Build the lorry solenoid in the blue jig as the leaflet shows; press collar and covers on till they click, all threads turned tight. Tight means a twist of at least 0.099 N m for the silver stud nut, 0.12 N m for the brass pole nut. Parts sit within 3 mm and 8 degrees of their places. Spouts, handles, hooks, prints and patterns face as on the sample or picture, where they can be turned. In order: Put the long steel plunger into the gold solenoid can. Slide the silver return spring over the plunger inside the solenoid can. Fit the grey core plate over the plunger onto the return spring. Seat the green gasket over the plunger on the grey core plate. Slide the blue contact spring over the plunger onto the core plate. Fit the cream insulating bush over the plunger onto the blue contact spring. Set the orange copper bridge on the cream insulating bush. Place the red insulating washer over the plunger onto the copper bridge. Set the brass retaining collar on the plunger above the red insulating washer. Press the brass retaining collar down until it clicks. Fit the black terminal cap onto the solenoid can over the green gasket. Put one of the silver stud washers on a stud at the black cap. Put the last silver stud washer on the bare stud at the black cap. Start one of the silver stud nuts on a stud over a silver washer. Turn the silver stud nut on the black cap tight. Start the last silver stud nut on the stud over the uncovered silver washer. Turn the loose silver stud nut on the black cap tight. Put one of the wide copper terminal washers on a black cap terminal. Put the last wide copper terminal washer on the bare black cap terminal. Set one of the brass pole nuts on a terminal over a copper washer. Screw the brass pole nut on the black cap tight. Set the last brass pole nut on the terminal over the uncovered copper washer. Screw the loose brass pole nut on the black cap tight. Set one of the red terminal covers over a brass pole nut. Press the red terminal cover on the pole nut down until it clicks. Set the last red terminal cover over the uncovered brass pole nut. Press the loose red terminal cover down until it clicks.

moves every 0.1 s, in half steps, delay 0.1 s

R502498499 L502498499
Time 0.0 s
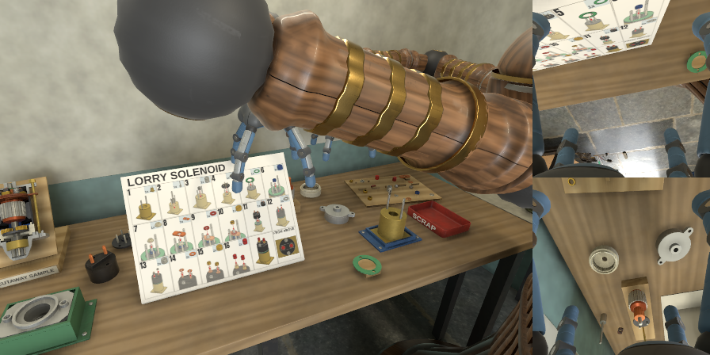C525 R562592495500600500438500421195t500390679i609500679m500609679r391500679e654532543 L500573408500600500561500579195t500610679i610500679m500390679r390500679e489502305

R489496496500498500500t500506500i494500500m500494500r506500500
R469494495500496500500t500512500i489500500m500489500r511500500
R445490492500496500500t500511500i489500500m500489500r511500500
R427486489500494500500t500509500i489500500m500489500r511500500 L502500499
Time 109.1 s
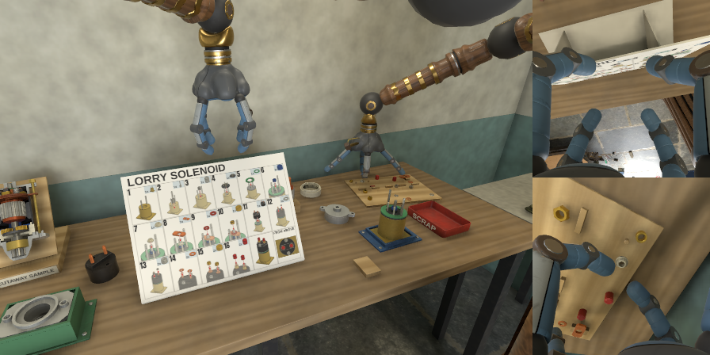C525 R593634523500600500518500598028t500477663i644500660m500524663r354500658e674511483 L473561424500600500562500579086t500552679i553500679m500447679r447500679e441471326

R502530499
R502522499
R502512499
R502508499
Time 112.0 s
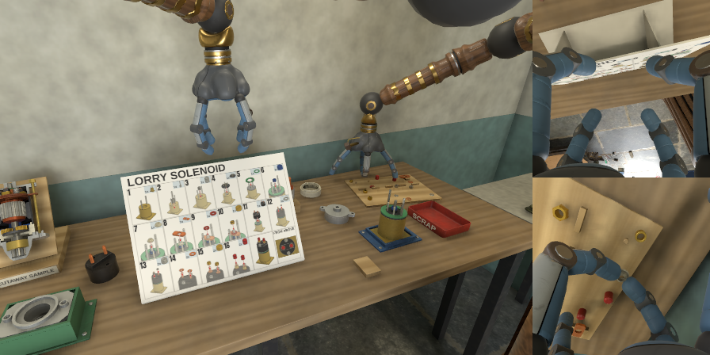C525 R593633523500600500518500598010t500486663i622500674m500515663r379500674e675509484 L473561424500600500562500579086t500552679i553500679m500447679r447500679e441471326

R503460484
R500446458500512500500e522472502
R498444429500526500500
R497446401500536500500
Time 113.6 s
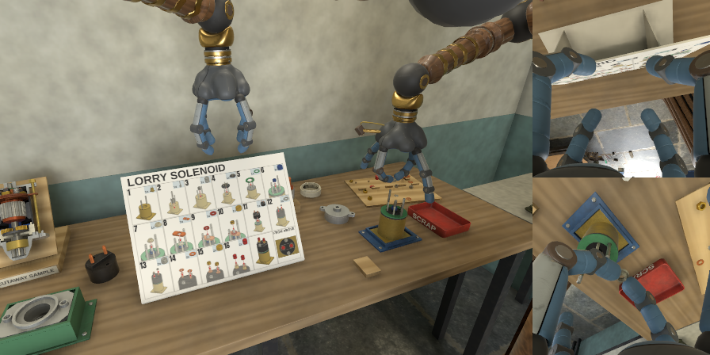C525 R589600440500600501592500539010t500486663i622500674m500515663r379500674e678501485 L473561424500600500562500579086t500552679i553500679m500447679r447500679e441471326

R502522471e486524498
R503516490e496514499
hold
hold
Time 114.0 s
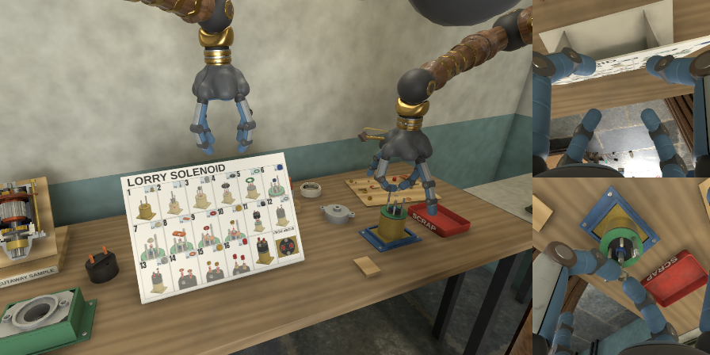C525 R589604434500600500594500534010t500486663i622500674m500515663r379500674e676505484 L473561424500600500562500579086t500552679i553500679m500447679r447500679e441471326

Ri499500501m498493495r500500501
hold
hold
hold
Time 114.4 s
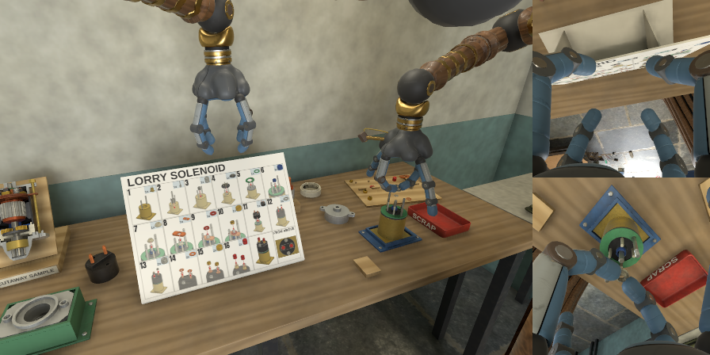C525 R589603434500600500594500534010t500486663i622500675m499515663r378500674e676505484 L473561424500600500562500579086t500552679i553500679m500447679r447500679e441471326

hold
R502512499
R502524499
R502528499
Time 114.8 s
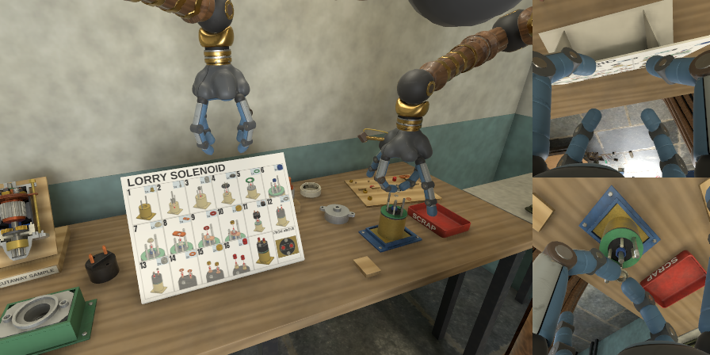C525 R589605434501600500594500534010t500486663i621500675m499515663r379500675e675506484 L473561424500600500562500579086t500552679i553500679m500447679r447500679e441471326

R502524501m501493496
R502518499
R502512499
R502508499
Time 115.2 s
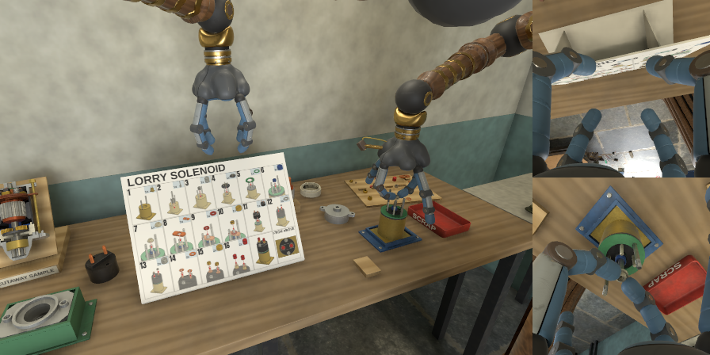C525 R589610435501600500594500534010t500486663i621500675m499515664r379500675e675509484 L473561424500600500562500579086t500552679i553500679m500447679r447500679e441471326

R502504499
R502502501
R502504501
R502506499
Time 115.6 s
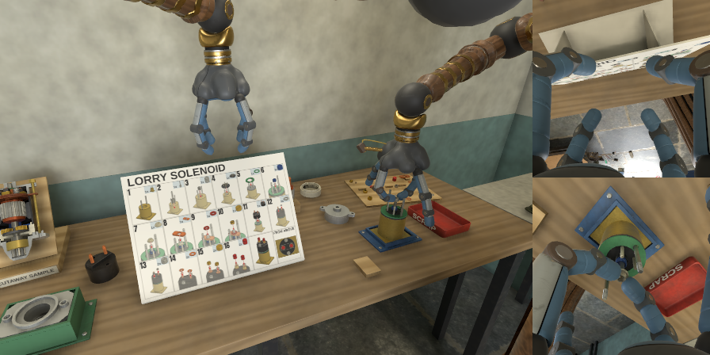C525 R589612435501600500594500534010t500486663i621500675m499515664r379500675e675509483 L473561424500600500562500579086t500552679i553500679m500447679r447500679e441471326

R502506499
R502510499
R503514497
R503514497
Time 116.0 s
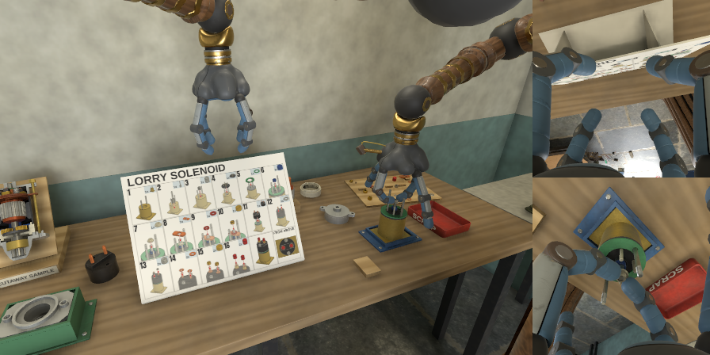C525 R589614435501600500594500534010t500486663i621500675m499515664r379500675e675511483 L473561424500600500562500579086t500552679i553500679m500447679r447500679e441471326

R502512499
R502510499
R502506499
hold
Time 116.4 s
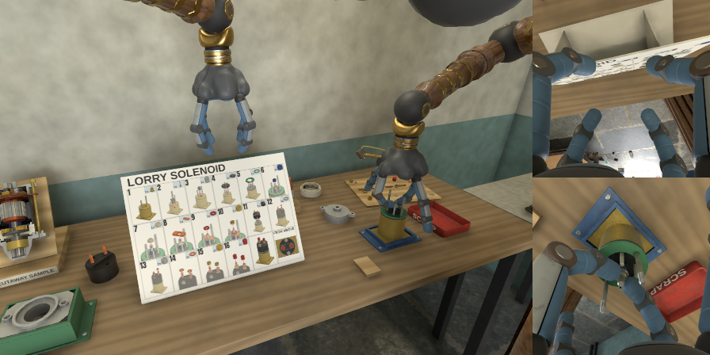C525 R589616435501600500594500534010t500486663i621500675m499515664r379500675e675512483 L473561424500600500562500579086t500552679i553500679m500447679r447500679e441471326

hold
Rt500503499m500494496
Rt500501500m500498499
Rt500499500m500501500
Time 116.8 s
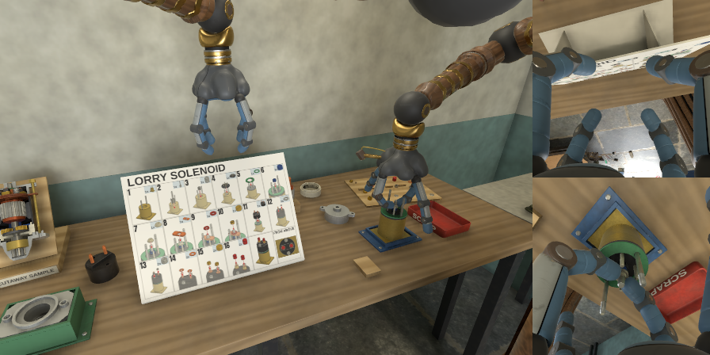C525 R589616435500600500594500534010t500486664i621500675m499515664r379500675e675512483 L473561424500600500562500579086t500552679i553500679m500447679r447500679e441471326

Rt500498499m500502500
Rt500497499m500503500
Rt500496500i505500498m500504500r496500498
Rt500494500i514500491m500506500r486500491
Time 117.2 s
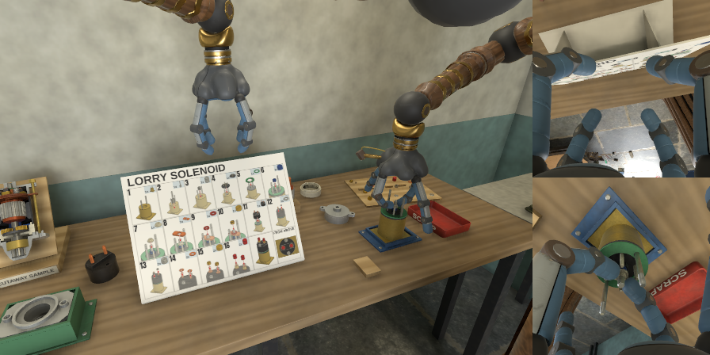C525 R589617435500600500594500534015t500483663i622500674m499518664r378500674e675512483 L473561424500600500562500579086t500552679i553500679m500447679r447500679e441471326

Ri518500488m501504499r484500490
Ri515500489r484500489
Ri512500491r488500491
R502496499i507500494r492500493
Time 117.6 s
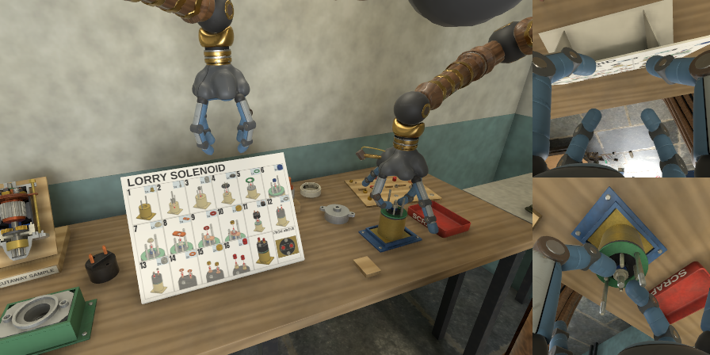C525 R589617435500600500594500534024t500478663i641500662m500521663r360500663e675512483 L473561424500600500562500579086t500552679i553500679m500447679r447500679e441471326

R502482499i505500496r495500495
R502462501r497500497
R502436501i502500498
R507420506t500497500m500503500
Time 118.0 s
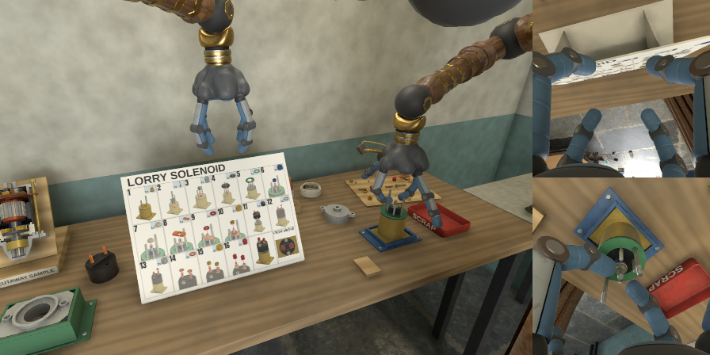C525 R589609435500600500594500534024t500478663i645500658m500522663r355500658e675507484 L473561424500600500562500579086t500552679i553500679m500447679r447500679e441471326

R525434543500506500500t500492500m500509500
R545460582500512500500t500489500m500511500
R559492605500516500500t500492500e598472487
R561518611500518500500e591492481
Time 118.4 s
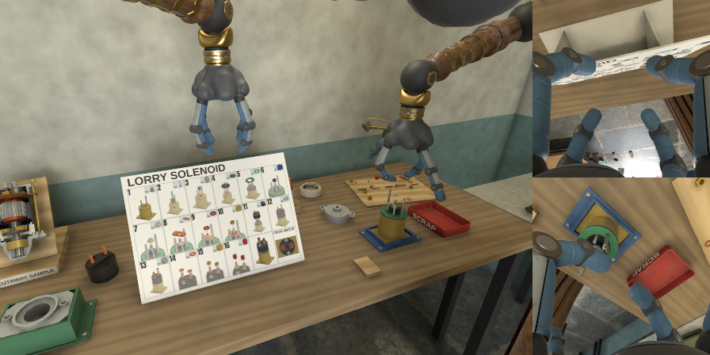C525 R597599450500600500596500527044t500468663i646500657m500531663r355500658e691498483 L473561424501600500562500579086t500552679i553500679m500447679r447500679e441471326

R561532611500518500500
R559536611500518500500
R558536608502518501500
R559536607502518501500
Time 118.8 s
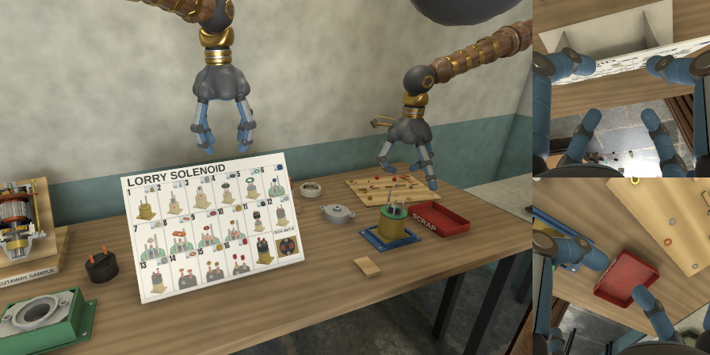C525 R609607475500600499599500513046t500467663i646500657m500533663r355500658e706498478 L473561424500600500562500579086t500552679i553500679m500447679r447500679e441471326

R560536609502518501500
R560536609502518501500
R560536609502518501500
R560536609502518501500
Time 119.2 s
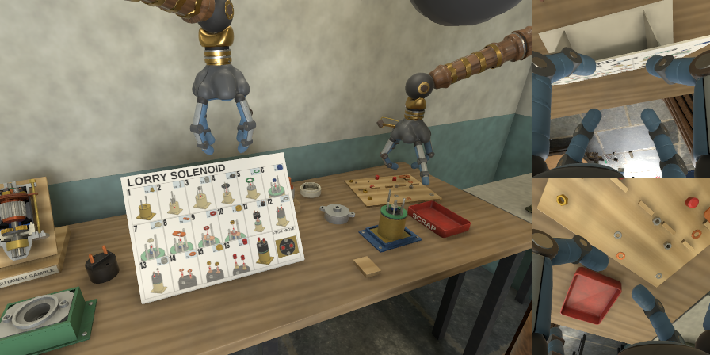C525 R622615499500600499600500499046t500467663i646500657m500533663r355500658e714500475 L473561424500600500562500579086t500552679i553500679m500447679r447500679e441471326

R559538607502518499500
R556540602502518499500e497534495
R549538589502516501500
R540538572502514501500
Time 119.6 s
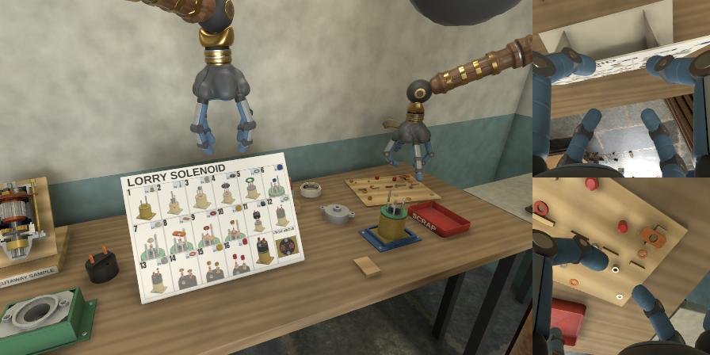C525 R634624521500600498599500486046t500467663i646500657m500533663r355500658e714506474 L473561424500600500562500579086t500552679i553500679m500447679r447500679e441471326

R525532549
R512528524504504499500
R504516507
R501504498502500501500
